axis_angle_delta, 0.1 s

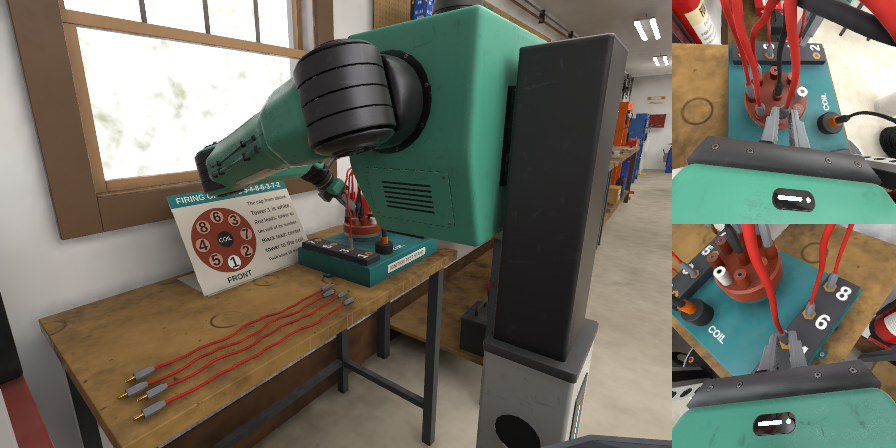R 453 -510 126, 48 50 -72, 72 -70 -1, 14. L 532 -298 189, -20 -68 -71, -97 25 3, 15. Base. Camera -236 604 446, 66 -71 -26, -74 -67 -3

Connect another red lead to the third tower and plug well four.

right position: 0.0 0.0 -0.2; gripper: 0.0
left position: 0.0 -0.1 -0.2; gripper: 0.0
